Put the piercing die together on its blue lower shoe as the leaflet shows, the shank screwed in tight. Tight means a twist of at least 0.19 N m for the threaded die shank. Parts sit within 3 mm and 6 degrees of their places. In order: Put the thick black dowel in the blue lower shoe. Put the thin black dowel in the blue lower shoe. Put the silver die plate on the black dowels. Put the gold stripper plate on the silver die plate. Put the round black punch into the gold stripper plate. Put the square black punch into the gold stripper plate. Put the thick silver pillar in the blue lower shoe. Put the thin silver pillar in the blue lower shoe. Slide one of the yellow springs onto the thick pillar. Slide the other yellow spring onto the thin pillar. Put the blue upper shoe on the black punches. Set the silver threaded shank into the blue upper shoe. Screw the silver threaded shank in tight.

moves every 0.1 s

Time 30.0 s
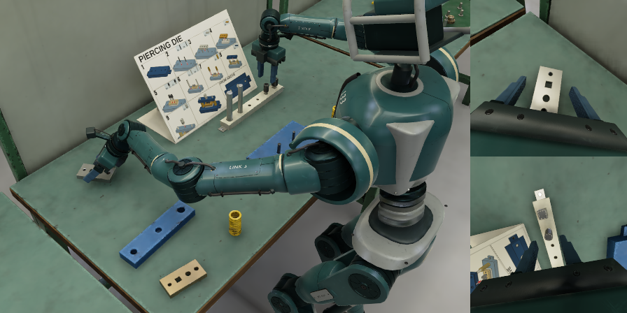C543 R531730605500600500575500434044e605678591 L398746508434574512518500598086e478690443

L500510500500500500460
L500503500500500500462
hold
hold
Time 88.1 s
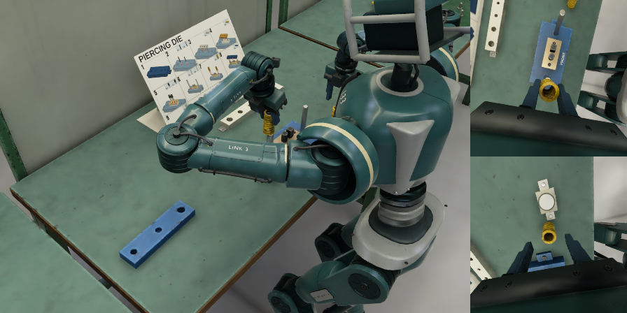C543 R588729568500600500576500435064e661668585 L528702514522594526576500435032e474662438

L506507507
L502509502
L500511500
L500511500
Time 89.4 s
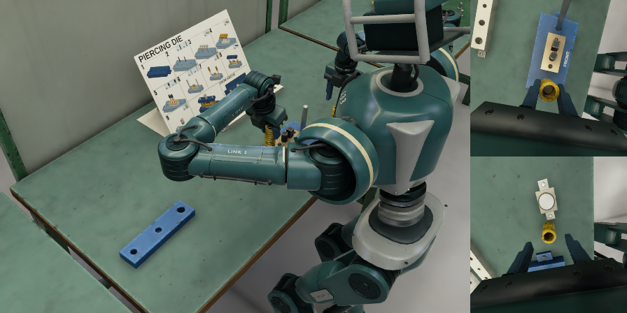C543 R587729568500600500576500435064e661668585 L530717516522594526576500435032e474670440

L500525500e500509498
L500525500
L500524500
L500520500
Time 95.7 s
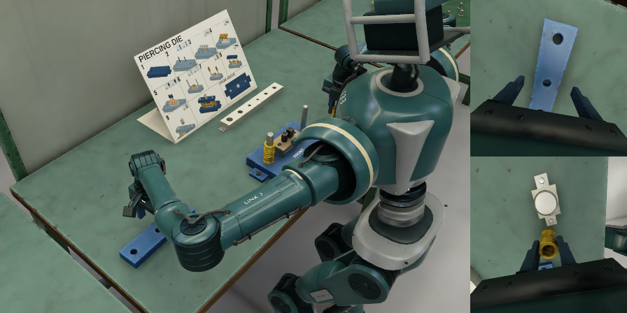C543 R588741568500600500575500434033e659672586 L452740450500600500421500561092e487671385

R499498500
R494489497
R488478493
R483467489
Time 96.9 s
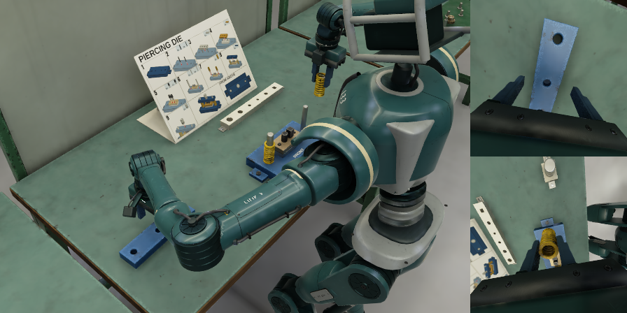C543 R567700556500600501575500434032e629661594 L452740450500600500421500561092e487670385

R483499489
R489506494
R495503498
hold
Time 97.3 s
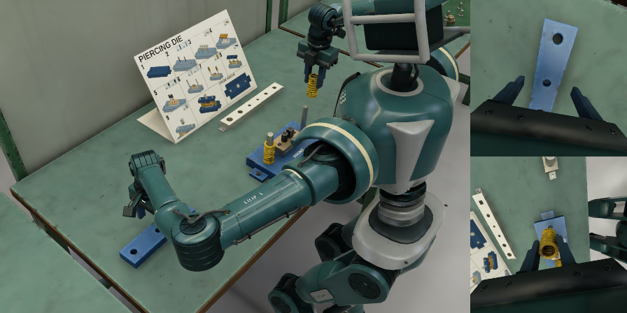C543 R562700553500600500575500434032e622661594 L452740450500600500421500561092e487670385

hold
hold
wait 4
R494504493
R488508487
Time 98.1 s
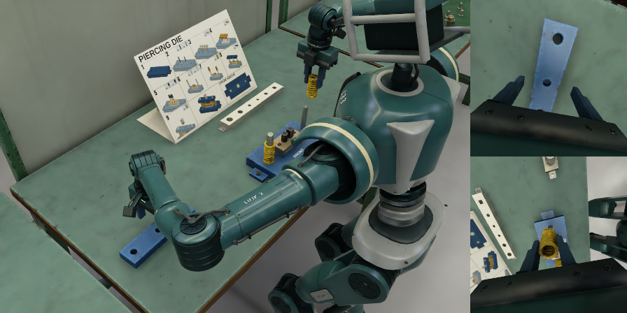C543 R561701552500600500575500434032e621661594 L452740450500600500421500561092e487670385

R488510488 L500501500
R492510492
R496509496
R499509499
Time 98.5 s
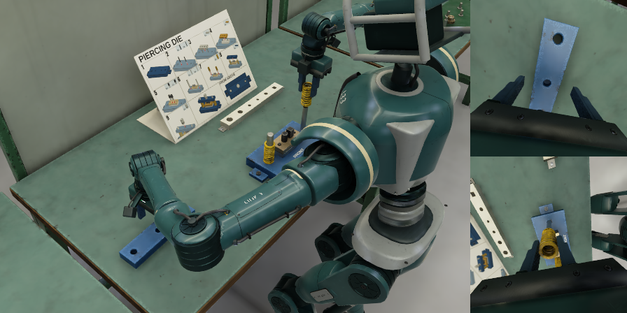C543 R557705548500600501575500434032e615663593 L452740450500600500421500561092e487670385

R500511500
R500511500
R500507500
hold
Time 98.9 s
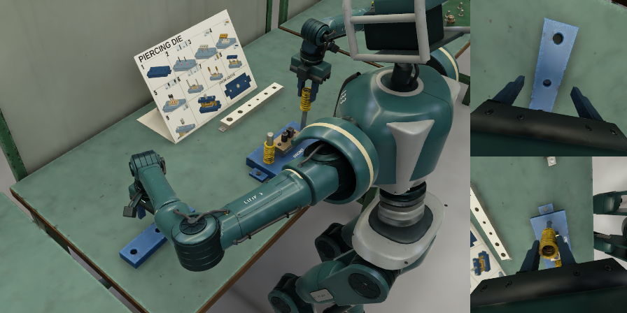C543 R557709548500600500575500434032e616665594 L452740450500600500421500561092e487670385

hold
hold
R500509500
R500519500
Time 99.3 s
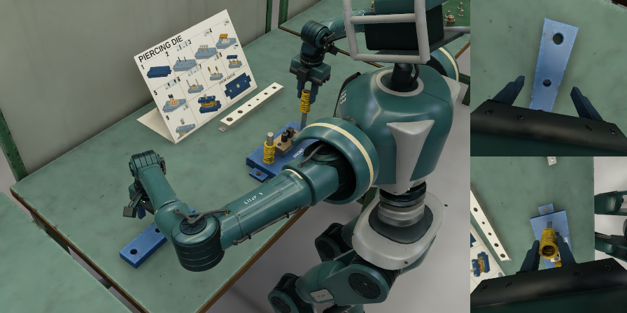C543 R557712548500600501575500434032e616666594 L452740450500600500421500561092e487670385

R500525500
R500525500e503510500
R500525500e503509500
R500524500e503510500
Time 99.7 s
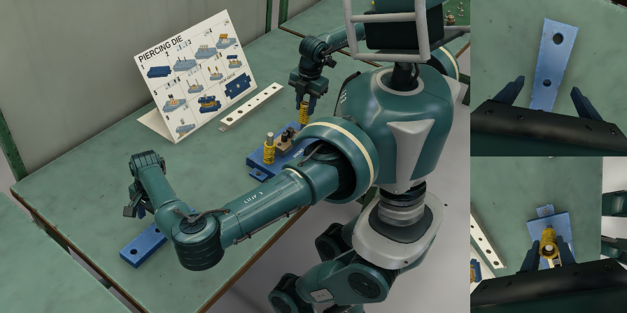C543 R557723548500600500575500434032e617671593 L452740450500600500421500561092e487670385

R500525500e503512500
R500524500e501512499
R500519500e502508500
R500514500
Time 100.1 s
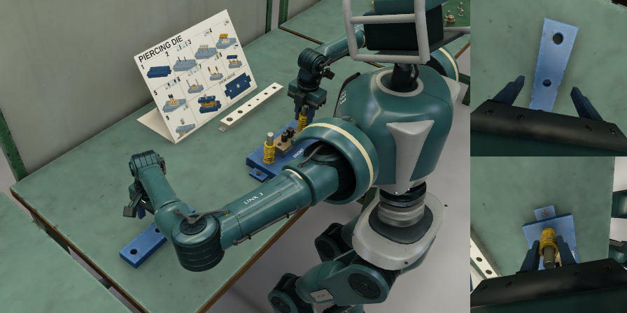C543 R557732548500600500575500434032e617675593 L452740450500600500421500561092e487671385

R500508500
R500503500500500500523
hold
hold
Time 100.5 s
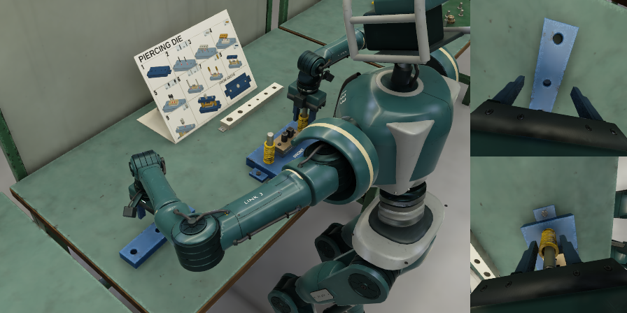C543 R557734548500600500575500434048e617676593 L452740450500600500421500561092e487671385

hold
hold
hold
R500498500
R500488500
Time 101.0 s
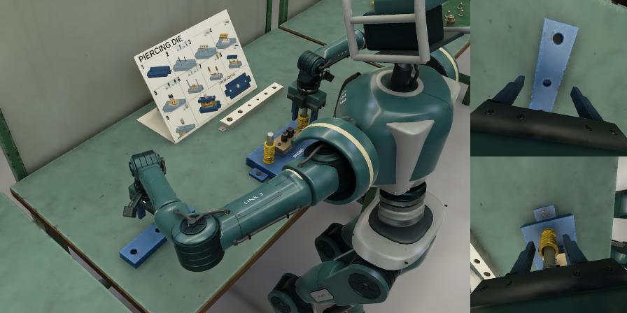C543 R557734548500600500575500434055e617676593 L452740450500600500421500561092e487671385

R501477501500500500507
R503473504499498501500
R506476510498496501500
R515487523497492502500
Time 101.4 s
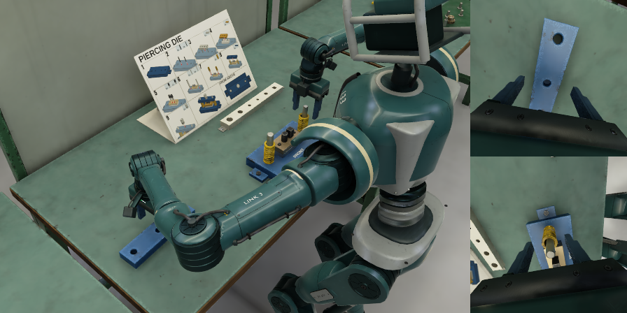C543 R559723550499600499577500436062e621672594 L452740450500600500421500561092e487671385

R524498536495487503500
R528503543495485503500
R527504544496484503500
R526505544498484502500
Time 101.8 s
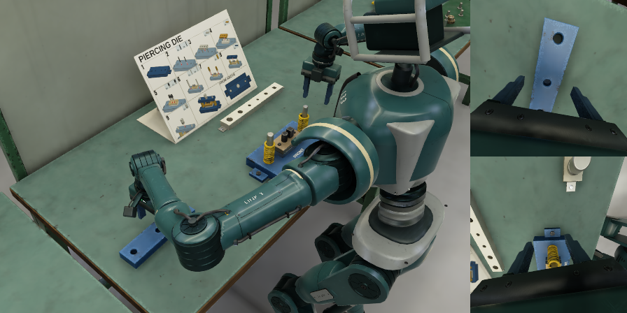C543 R569724567495600492589500454062e645670591 L452740450500600500421500561092e487671385

R528505542499484500500
R535505531502484499500
R543505517504484499500
R549503504506484498500
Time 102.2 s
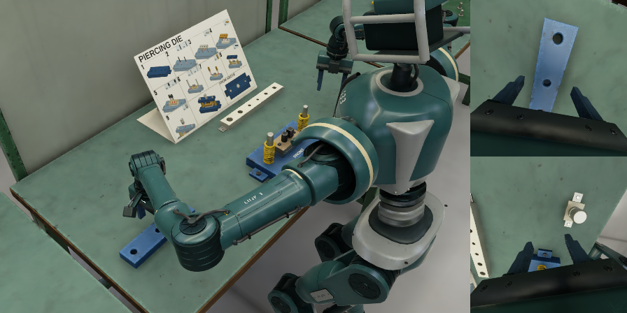C543 R584726580497600492597501476062e661668585 L452740450500600500421500561092e487671385

R549502497507485498500
R536508496506490499500
R520515497503494499500
R508513499
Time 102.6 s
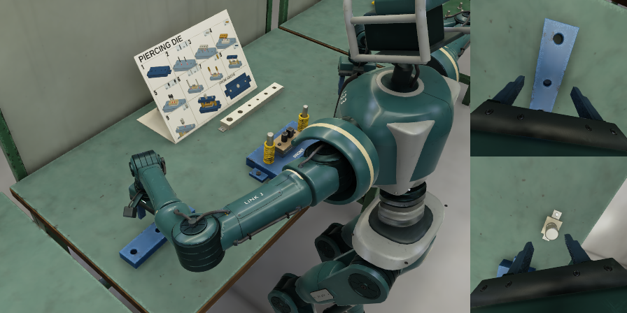C543 R600729579500600500600500492062e675665576 L452740450500600500421500561092e487671385

hold
R501501500
R500500500
hold
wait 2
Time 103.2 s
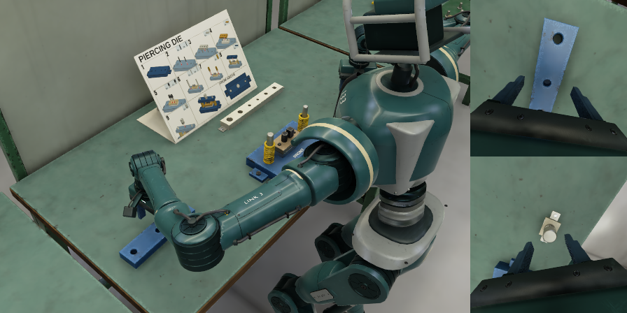C543 R601731579500600500600500492062e675665575 L452740450500600500421500561092e487671385

L502510501
L504519501
L503523501
L501520500500500500460
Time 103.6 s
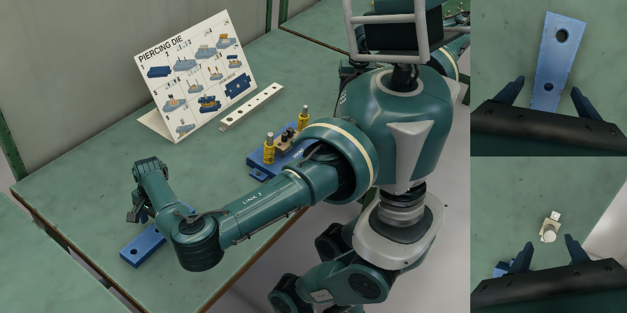C543 R601731579500600500600500492062e675665575 L453747451500600500421500561092e486672386

L500512500500500500460
L500504500500500500460
L500500500500500500468
hold
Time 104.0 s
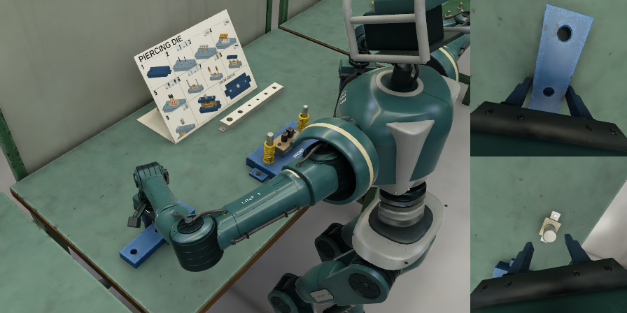C543 R601731579500600500600500492062e675665575 L453750451500600500421500561063e486673387

hold
hold
hold
L501498500
L504488502500503500500
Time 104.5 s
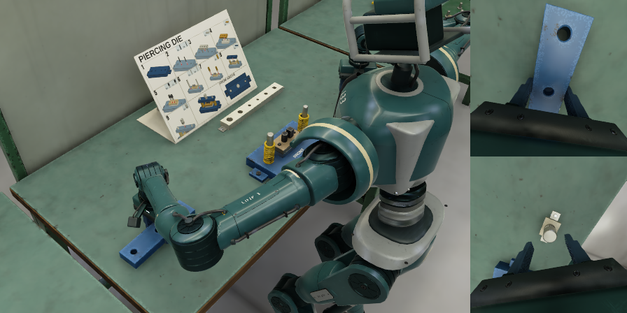C543 R601731579500600500600500492062e675665575 L453750451500600500421500561058e486673387

L509476506500508500500
L521467518500520501500e499492500
L533466529501531501500e495490506
L540463533501537501500e493494512
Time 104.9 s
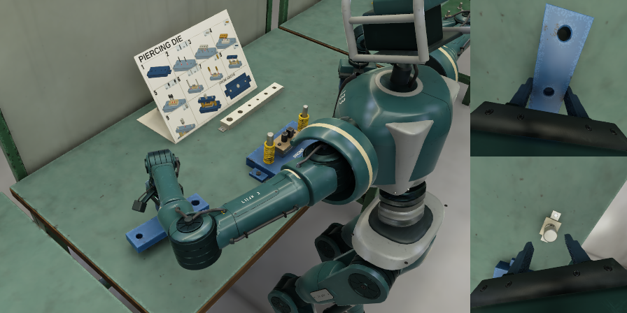C543 R600730579500600500600500492062e675665575 L462742457501600499441501581058e485671387

L538464532501537501500e492497513
L538467532501536500500e489497520
L538470533501537500500e487496526
L537469533501537500500e486495530
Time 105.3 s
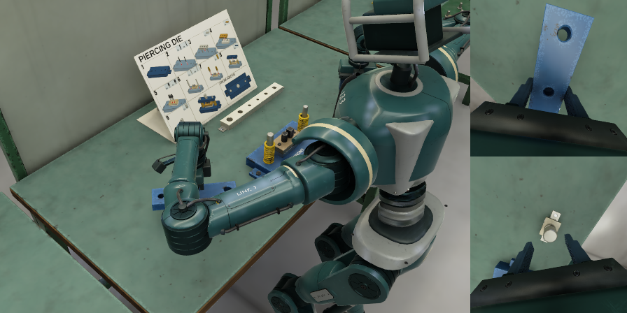C543 R600731579500600500600500492062e675665575 L479731470500600499494501600058e481670395

L537469533501536500500e486494532
L538471533500536500500e486495537
L538471533501536501500e488494543
L539473532501536500500e490490545
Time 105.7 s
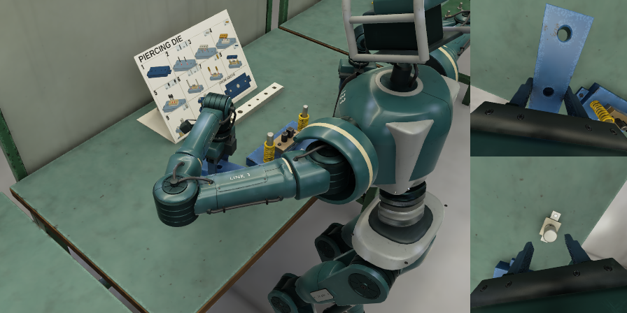C543 R600730579500600500600500492062e675664575 L493722482500600499541501591058e475668411

L539474532500537500500e492490549
L540475531500536500500e495491551
L540476531500536500500e500490553
L541477531501536500500e504485553
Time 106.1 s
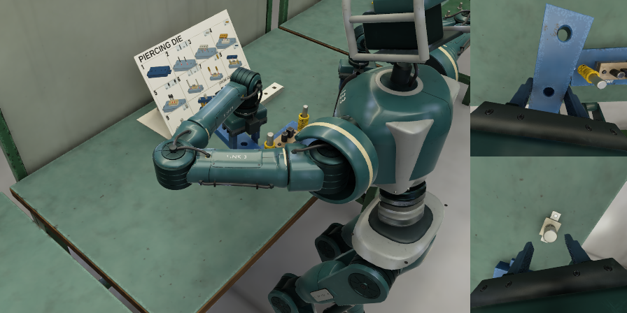C543 R600731579500600500600500492062e675664576 L512713497500600499587500549058e473665433

L542479530501535500500e508485552
L544481530501536500500
L544483529500536500500
L544484528501536500500
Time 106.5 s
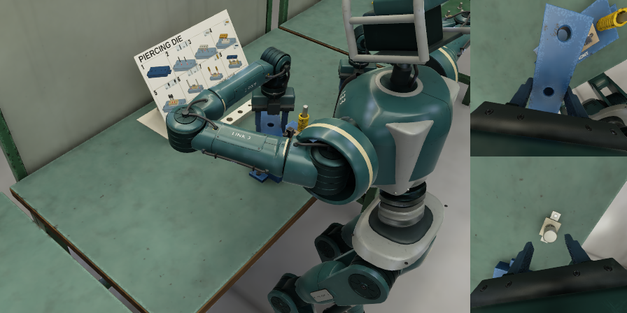C543 R600731579500600500600500492062e675665575 L531707510500600499600500495058e478661457

L545486527501535500500
L546489527501535500500
L544492525500533500500
L531501517500524500500
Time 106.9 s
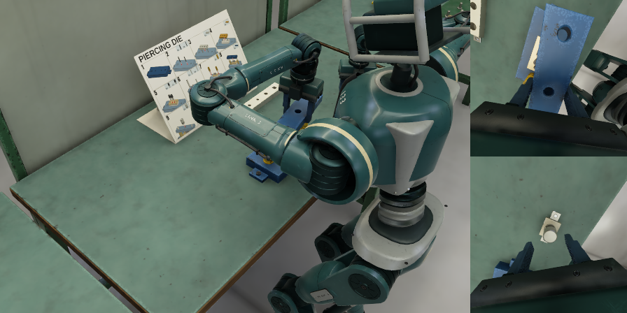C543 R601731579500600500600500492062e675665575 L550705521500600499583500444058e490659477

L517509509501513500500
L505507503501505499500
L501499501
hold
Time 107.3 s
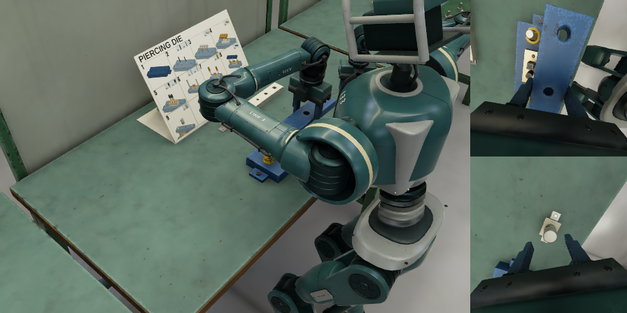C543 R600731579500600500600500492062e675665575 L555710524500600500575500434058e493662481

hold
hold
hold
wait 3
L492495505
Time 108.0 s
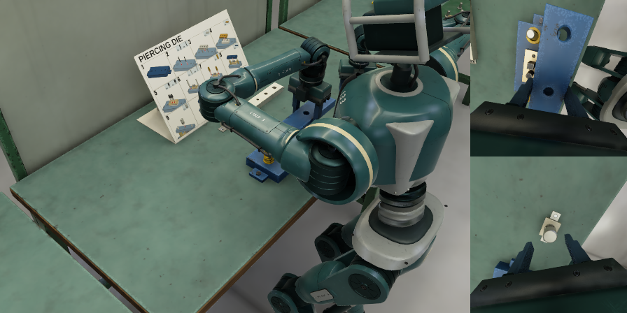C543 R601731579500600500600500492062e675665575 L554710524500600500575500434058e493662481

L483497511
L477498514
L478498513500499500500
L484499510
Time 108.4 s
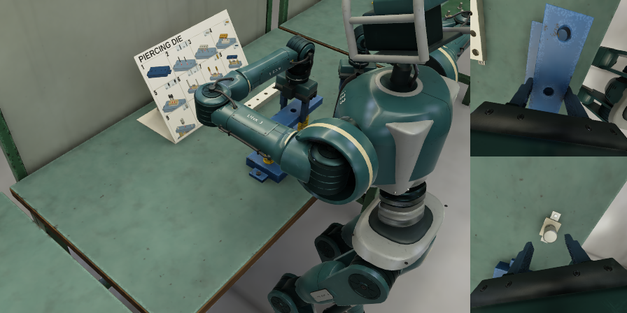C543 R600731579500600500600500492062e675665575 L545712530500600500576499435058e491663478

L490500506
L496501502
L499502500
L501504500
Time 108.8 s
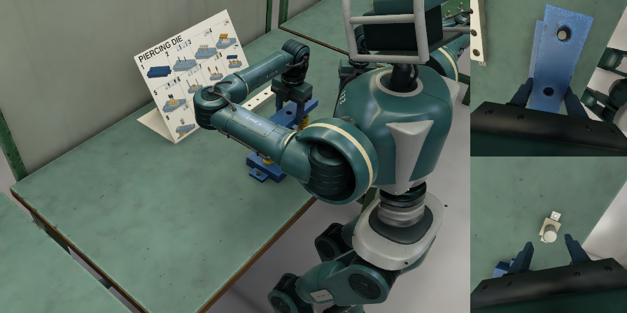C543 R600731579500600500600500492062e675665575 L543715531500600500576500435058e490665478

L501504500
L501500499
L501496499
hold
hold
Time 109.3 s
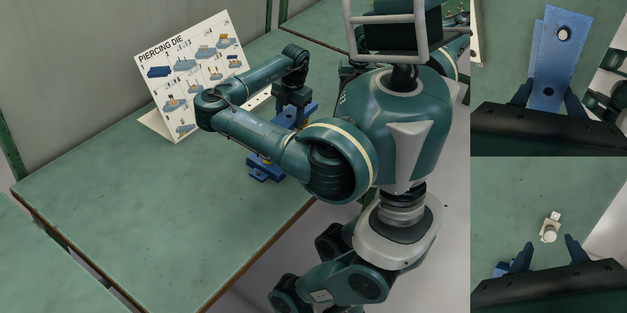C543 R600731579500600500600500492062e675665575 L543718531500600500576500435058e490667478

L500502499
L500511499
L500513499
L500507500
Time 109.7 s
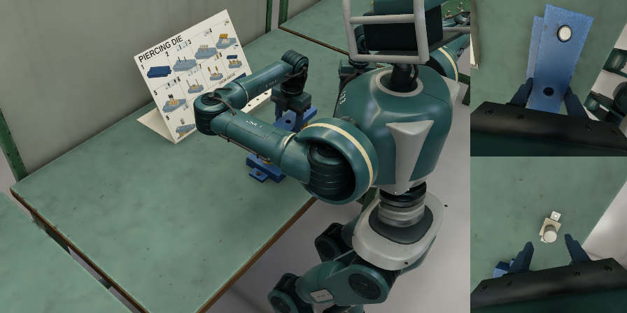C543 R600731579500600500600500492062e675665575 L543724531500600500576500435058e490670477

L501500500
L501502499500500501522
hold
hold
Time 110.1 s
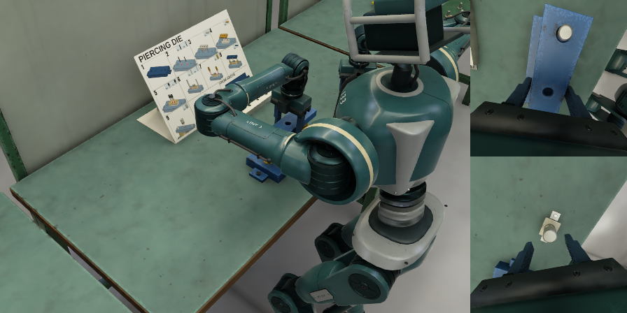C543 R601731579500600500600500492062e675665575 L544725531500600500576500435070e490670478

hold
hold
hold
L500499500
L499489499
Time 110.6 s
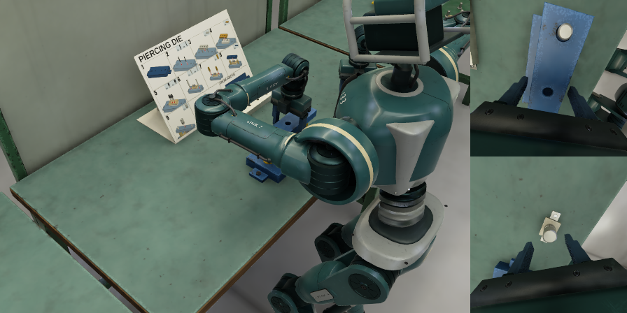C543 R601731579500600500600500492062e675665575 L544725531500600500576500435080e490670478

L498477497
L490474487500498500500
R500500500 L480477476500495500500
L471482466500491499500
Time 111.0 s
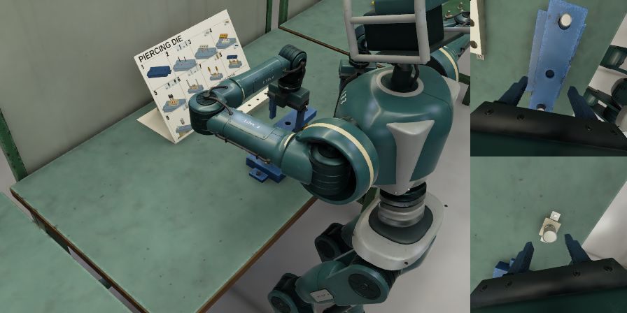C543 R601731579500600500600500492062e675665575 L539715525499600500578501438080e486665472

L467486461500488499500
L467488459500486500500
L467489458499486500500
L466489458499486500500
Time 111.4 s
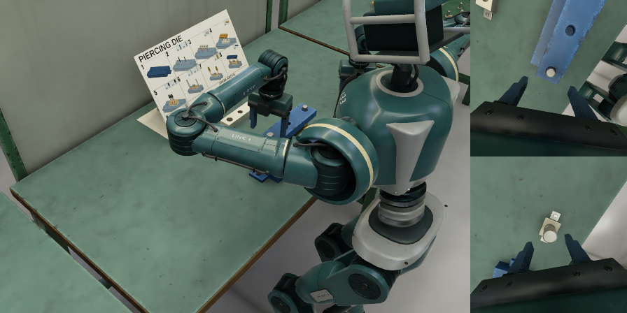C543 R601731579500600500600500492062e675665575 L525710508500600501589500454080e476663451

L466489459499486500500
L466488459499486500500
L466488458499486500500
L467489459500487500500e503495439
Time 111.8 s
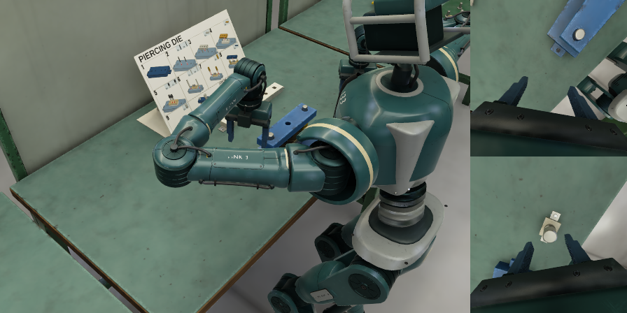C543 R601731579500600500600500492062e675665575 L510705490500600500596500473080e473662426

L467489459500487500500
L466489459499486500500
L466489458499486500500
L466488459499486500500
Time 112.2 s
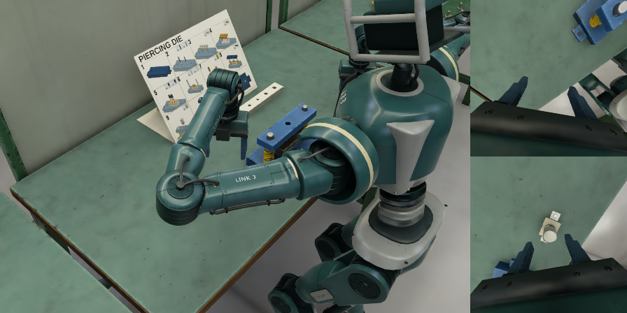C543 R601731579500600500600500492062e675665575 L496700472500600500600500493080e478662401

L466489459499486500500
L466491459499487500500
L468494461500488501500
L474503469500492501500
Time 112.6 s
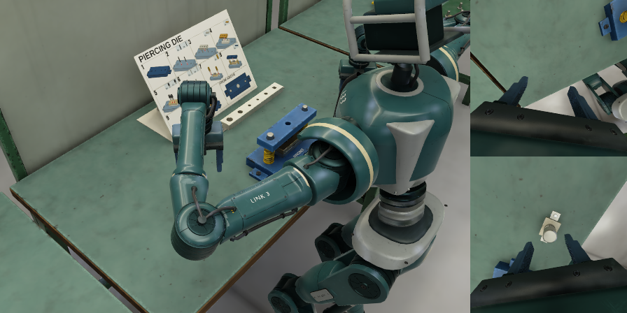C543 R601731579500600500600500492062e675665575 L483696457500600500599500511080e488663383

L482512478499496500500
L490510489
hold
L500500500500500501500
